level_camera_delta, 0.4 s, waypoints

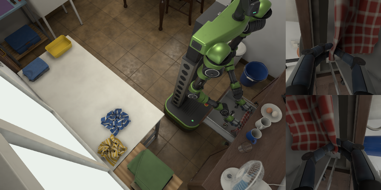R 782 1674 459, 75 27 -60, 20 -96 -18, 0, tips 0 -7 142, 12 7 144, -12 7 144. L 905 1675 597, 66 26 -70, -20 96 18, 0, tips 0 7 142, 12 -9 144, -12 -8 144. Base. Camera 1827, -3 91 42, 100 3 0

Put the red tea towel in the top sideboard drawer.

R440516553536500539500t500517491i500486493m500486494 L441516555536500540501t500483491i500514493m500515494
